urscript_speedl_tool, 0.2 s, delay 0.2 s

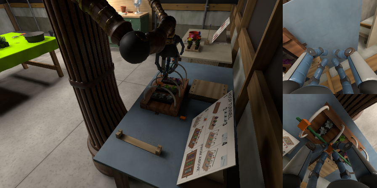R 139 471 905, -1 100 0, 40 0 92, 25, tips 0 -22 179, 23 0 180, 0 23 179, -25 0 179. L 291 511 1273, 41 91 5, 2 -6 100, 26, tips 0 23 179, 23 0 179, 0 -23 179, -23 0 179. Base. Camera 1510, -2 58 81, 100 4 0

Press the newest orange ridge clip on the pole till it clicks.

speedl(in_tool([-0.002, -0.005, -0.004, 0.00, 0.00, 0.00]), a=5) # right
rq_move(244) # right
set_thumb([0.000, 0.010, -0.006]) # right
set_index([-0.009, 0.000, -0.002]) # right
set_middle([0.000, -0.006, -0.006]) # right
set_ring([-0.017, 0.001, -0.003]) # right
speedl(in_tool([0.000, 0.000, 0.000, 0.00, 0.00, 0.00]), a=5) # left
rq_move(221) # left
set_thumb([0.000, 0.000, 0.000]) # left
set_index([0.000, 0.000, 0.000]) # left
set_middle([0.000, 0.000, 0.000]) # left
set_ring([0.000, 0.000, 0.000]) # left
set_base([0.000, 0.000, 0.00])
